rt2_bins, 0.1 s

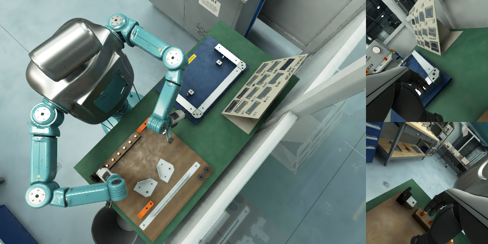R 361 -334 105, 0 0 -100, -100 6 0, 58, tips 15 10 125, 21 83 125, 4 84 126. L 485 77 106, 0 1 -100, -24 -97 -1, 58, tips 15 -10 124, 21 -83 125, 4 -83 126. Base. Camera 646 -130 1201, -12 19 -97, 84 55 0

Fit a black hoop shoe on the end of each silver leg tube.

0 128 128 128 128 128 128 99 128 128 128 128 128 128 128 128 128 128 128 128 128 128 128 100 128 128 128 128 128 128 128 128 128 125 125 128
